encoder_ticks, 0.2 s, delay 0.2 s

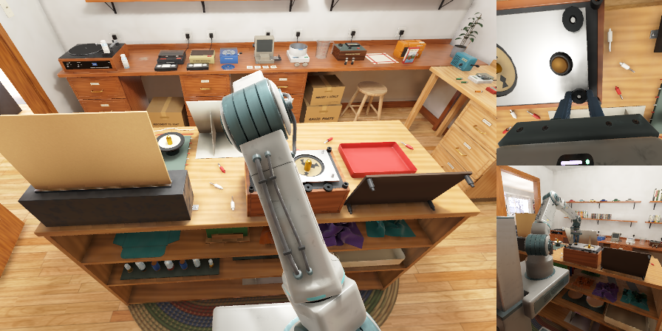R joints -28 44 -33 82 26 62 169, 640 75 167, 1 -1 -100, -2 100 -1, 28. Torso joints 602. Base. Head -3 45. Camera -5 147 737, 71 -4 -70, -5 -100 0
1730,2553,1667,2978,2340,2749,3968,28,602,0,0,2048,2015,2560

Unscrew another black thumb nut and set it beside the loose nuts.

1787,2530,1763,2978,2267,2729,3598,0,602,0,0,2048,2015,2560
